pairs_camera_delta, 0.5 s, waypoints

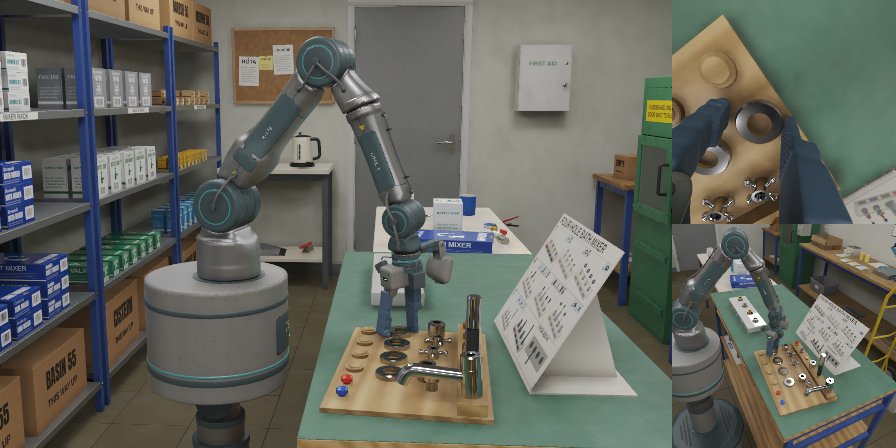R 166 229 1614, 8 97 22, 85 -18 49, 64. Base. Camera 528, 0 -98 -17

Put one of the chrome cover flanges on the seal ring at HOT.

position x=-2 y=+0 z=-1 rotation rx=+0.0 ry=+0.1 rz=-0.1 grip=-40 | base forward=+0 left=+0 turn_left=+0.0
